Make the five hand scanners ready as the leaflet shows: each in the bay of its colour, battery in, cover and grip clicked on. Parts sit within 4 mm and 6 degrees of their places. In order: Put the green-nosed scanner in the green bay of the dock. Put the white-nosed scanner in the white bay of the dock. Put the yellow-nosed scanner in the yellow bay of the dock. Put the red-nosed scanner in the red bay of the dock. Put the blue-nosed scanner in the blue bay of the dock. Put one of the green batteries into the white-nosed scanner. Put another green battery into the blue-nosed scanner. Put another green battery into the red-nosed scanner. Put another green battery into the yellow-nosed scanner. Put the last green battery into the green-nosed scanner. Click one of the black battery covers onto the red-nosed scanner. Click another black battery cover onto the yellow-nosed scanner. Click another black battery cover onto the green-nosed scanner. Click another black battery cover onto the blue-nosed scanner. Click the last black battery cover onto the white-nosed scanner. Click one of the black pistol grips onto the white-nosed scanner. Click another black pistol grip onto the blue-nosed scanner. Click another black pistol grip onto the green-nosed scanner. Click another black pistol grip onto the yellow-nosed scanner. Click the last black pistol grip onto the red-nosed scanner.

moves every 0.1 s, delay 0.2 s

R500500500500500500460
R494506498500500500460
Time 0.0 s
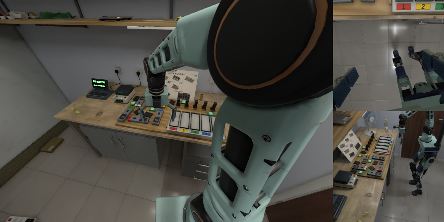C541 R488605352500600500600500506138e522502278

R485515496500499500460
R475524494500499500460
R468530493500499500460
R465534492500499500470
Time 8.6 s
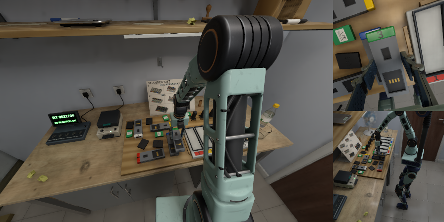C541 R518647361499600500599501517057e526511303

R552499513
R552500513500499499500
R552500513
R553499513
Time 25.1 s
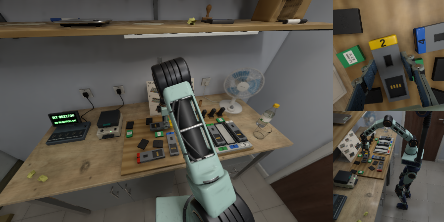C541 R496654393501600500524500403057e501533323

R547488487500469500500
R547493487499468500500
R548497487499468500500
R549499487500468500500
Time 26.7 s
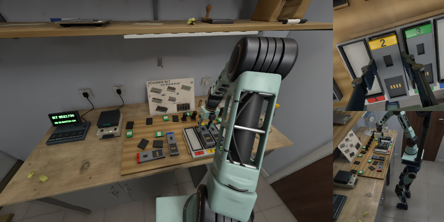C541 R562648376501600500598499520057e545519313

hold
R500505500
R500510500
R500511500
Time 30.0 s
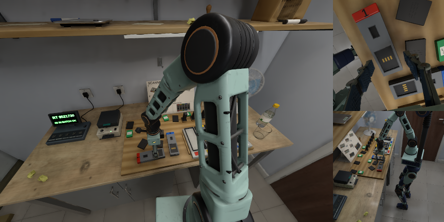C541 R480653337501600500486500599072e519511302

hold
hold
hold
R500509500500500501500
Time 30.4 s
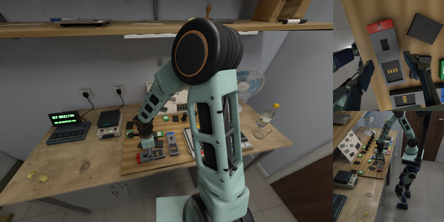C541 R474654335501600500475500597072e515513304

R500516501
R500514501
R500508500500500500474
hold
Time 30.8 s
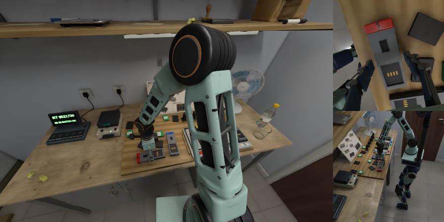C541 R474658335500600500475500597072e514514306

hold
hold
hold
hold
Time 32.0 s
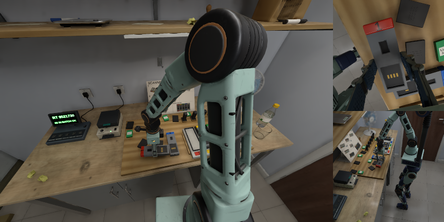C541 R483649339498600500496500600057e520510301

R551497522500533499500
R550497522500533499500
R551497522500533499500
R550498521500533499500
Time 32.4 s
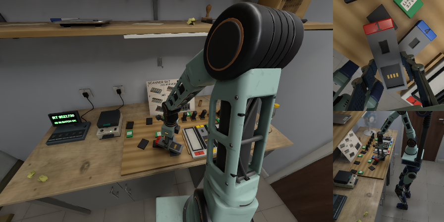C541 R505648348499600499545501589057e527509299

R550500520500533499500
R550500521500533499500
R548500521500532500500
R542502518500527500500
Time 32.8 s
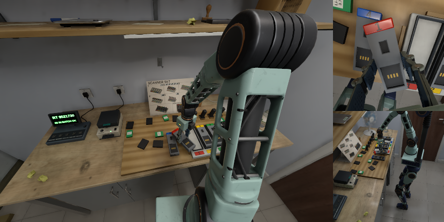C541 R528647357499600499583501556057e533510301

R532504513500520499500
R517502507501511499500
hold
hold
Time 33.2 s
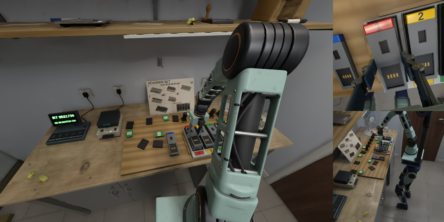C541 R544648364499600499598501522057e538513306

R499499500500500499500
hold
hold
R500505500
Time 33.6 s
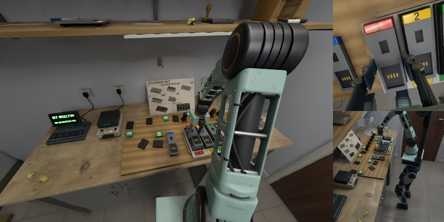C541 R544648364500600500598500521057e538513306

R499510500500500499500
R499511499
R499509499
R501507499
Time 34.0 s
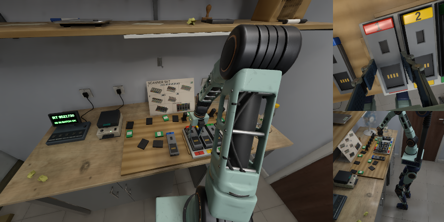C541 R544651364500600500598500521057e537514308

R501506500500500500510
hold
hold
hold
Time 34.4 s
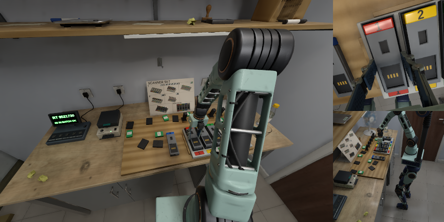C541 R544654364500600500598499521060e538515310

hold
hold
R500490500
R497481499500500500505
R483482496500501500500
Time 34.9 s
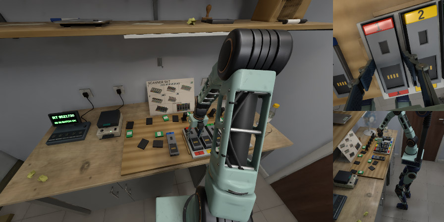C541 R544654364501600500598499521067e538515310

R467489493
R456496491
R451501490
R451508490500501501500
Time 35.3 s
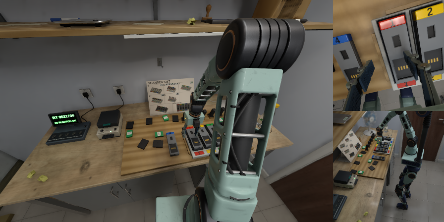C541 R534647362501600500598499520072e534512304

R454514490
R462516491
R471513494500501500500
R484508497
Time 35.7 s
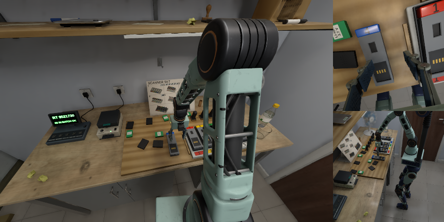C541 R514651358501600500598499519072e525512304

hold
hold
R500499500
hold
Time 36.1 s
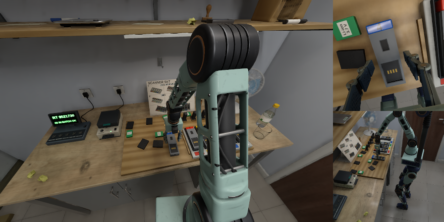C541 R508654357501600500598499518072e521513306

R500500500
R500505500
R500513500
R500516500
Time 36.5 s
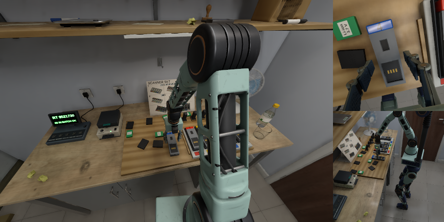C541 R508654357500600500598500518072e521513306

R500511500
R500505499
hold
hold
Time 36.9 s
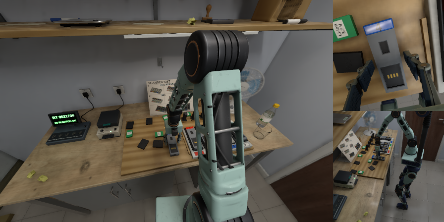C541 R508660356500600500598500518072e520516310

R500500501500500501474
hold
R500500500
hold
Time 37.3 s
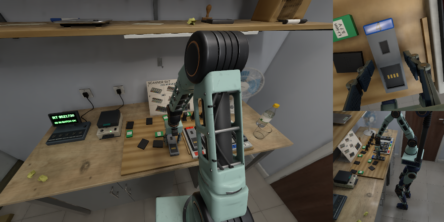C541 R508660357500600500598500518070e521516311

hold
hold
R500498500
R500489500
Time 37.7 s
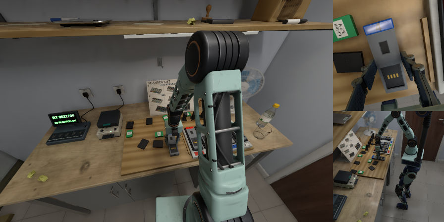C541 R508660357500600500598500518057e521516311

R502479501
R517476503
R532476507
R543476509500499500500
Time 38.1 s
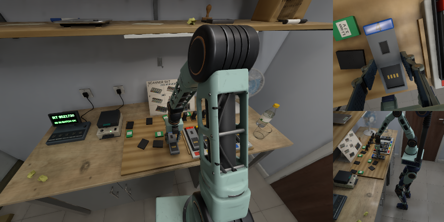C541 R509654357500600500598500518057e522514307

R547477510
R551485510
R553494511
R553499511
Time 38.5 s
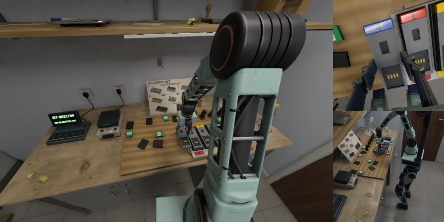C541 R528644361499600500598500519057e530510301

R554500511
R554500510501499499500
R554500511
R553499511
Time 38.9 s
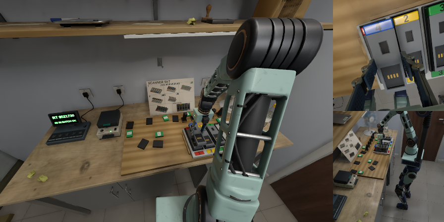C541 R551643365500600500598500519057e539511304

R553499511500500500500
R554500511
R554500511
R553501511
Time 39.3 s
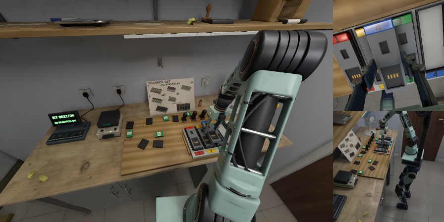C541 R575643370499600500598501520057e549516308

R552503510501499499500
R541510508
R528514506
R513510503
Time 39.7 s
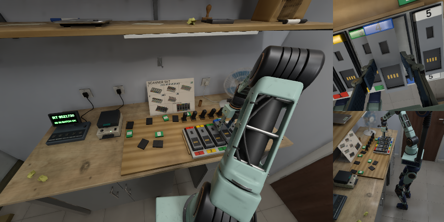C541 R598645375499600500598501521057e560523313

R503503501
hold
hold
R500505500499500500500
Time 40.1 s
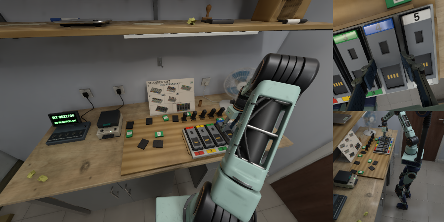C541 R603648376500600501598500521057e565527316

R500509499
R499511500499501499500
R499509500
R499507500
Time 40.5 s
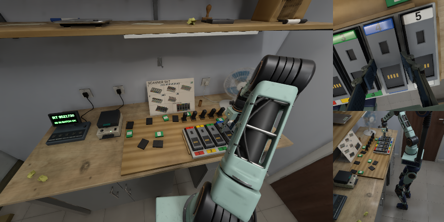C541 R603651376500600500598500521057e565528316

R500505500500500500510
R500503500
hold
hold
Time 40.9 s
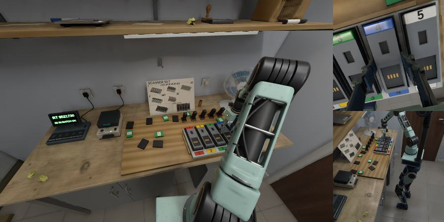C541 R603654376501600499598499520060e565530318

hold
hold
R500490500
R501481503500500500507
R504482518500499500500
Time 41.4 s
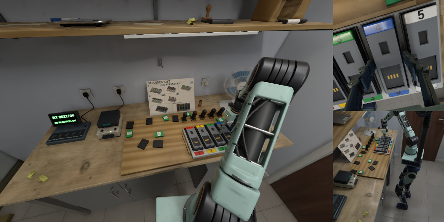C541 R603654376501600499598499520067e565530318

R507489536
R509496548500499501500
R510501551501498500500
R510509550501498500500
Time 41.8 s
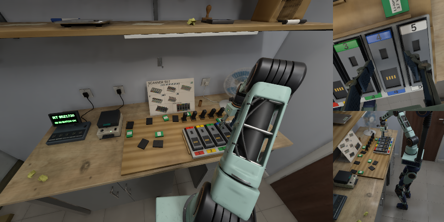C541 R604647384501600499598499521074e565532321

R510517548
R508523536
R505524524
R503514512502499499500
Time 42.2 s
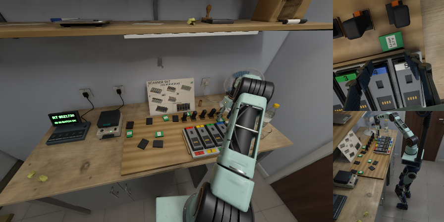C541 R609650405500600499597501523074e569552333

hold
hold
R500500500
R500501500
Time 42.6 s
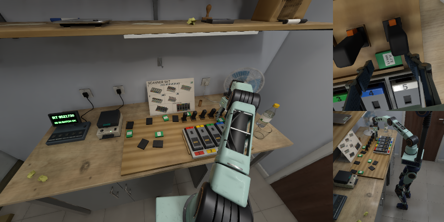C541 R610657412500600500597500524074e570563337

R501506500
R501511499500501500500
R501511499
R500507500500500500474
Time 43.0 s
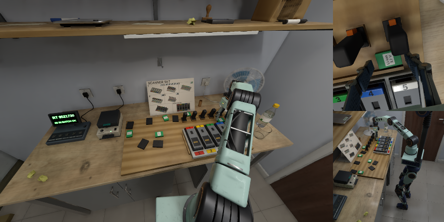C541 R610658412501600500597499524074e570563337

R500503500
hold
hold
hold
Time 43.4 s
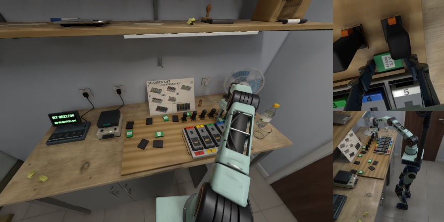C541 R610662412500600500597500523062e571565338

hold
R500498500
R500490500
R500480499500501500500
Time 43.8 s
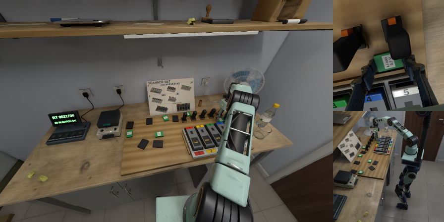C541 R610661412500600500597500523059e571565338

R502470495500505500500
R504465489500511500500
R506471482500520500500
R508484476499526501500
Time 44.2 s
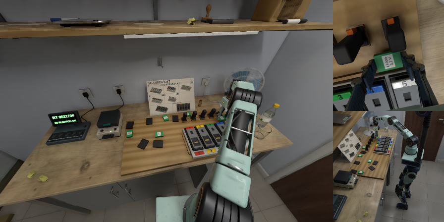C541 R610654411501600500598499520059e570560336

R509493473499529501500
R510498473500530500500
R509500473500530500500
R509500473499529500500
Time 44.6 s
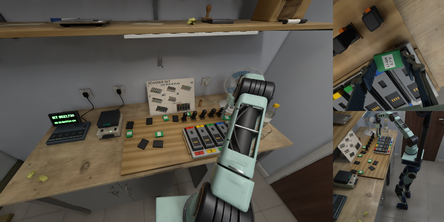C541 R614645401500600500599500484059e569548330

R510500473499530500500
R509499473500529500500
R509500473500529500500e493488494
R509500473500530500500
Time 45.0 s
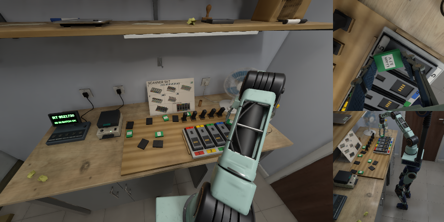C541 R618645389500600500581500442059e568540326

R509500473499529500500
R509500473499528500500
R508501478499524500500
R506502483500519500500
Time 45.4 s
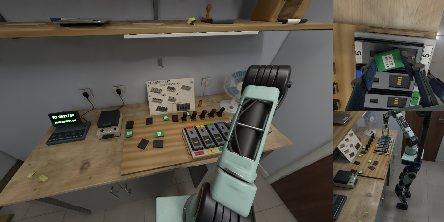C541 R622645377500600500548500412059e565535323

R503503491500511500500
R501501497
hold
hold
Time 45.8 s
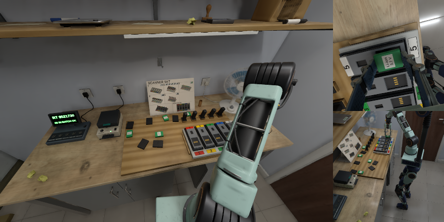C541 R625646370500600500521500402059e565533321

R500506500500500499500
R500511499
R500511500500500499500
R500508500
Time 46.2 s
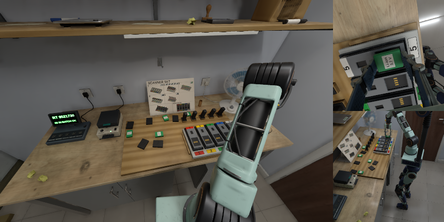C541 R625647370501600500521500402059e565533322

R500505500
R500504500500500500510
hold
hold
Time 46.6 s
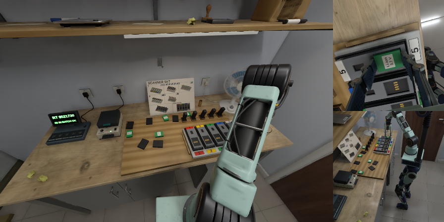C541 R625651370502600500521500402059e565535323

hold
hold
hold
hold
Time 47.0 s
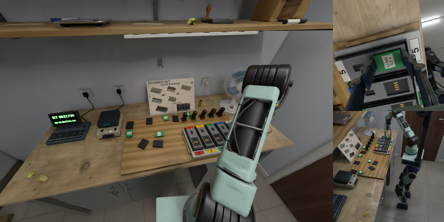C541 R625651370501600500521500402066e565535323

hold
R500491500
R498482501500500500490
R487478510500500500487
R474481519
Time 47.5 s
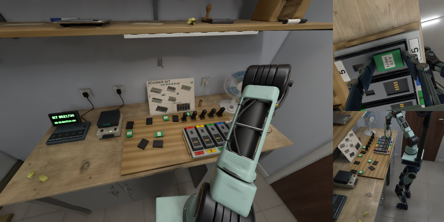C541 R624650370501600500521499402069e565534322

R464485527
R459489528
R459490529
R459490530
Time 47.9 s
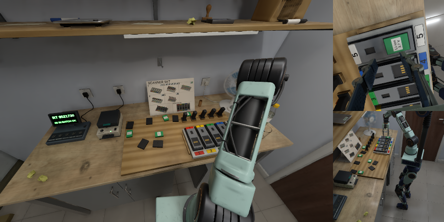C541 R615642377502600500521500402056e558531323

R459490530
R459491530
R458491530
R458492530500501501500
